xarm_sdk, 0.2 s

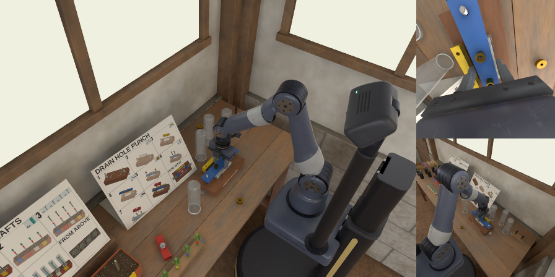R 453 73 83, 0 0 -100, -100 -1 0, 50. Base. Camera -74 888 1267, 41 -55 -73, -79 -61 2
arm.set_servo_cartesian([453.2, 73.1, 83.5, -179.9, 0.2, -89.7])
arm.set_gripper_position(383)
base.move(0.0, 0.0, 0.0)

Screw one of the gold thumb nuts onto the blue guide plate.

arm.set_servo_cartesian([453.0, 73.9, 92.9, -179.8, 0.2, -89.7])
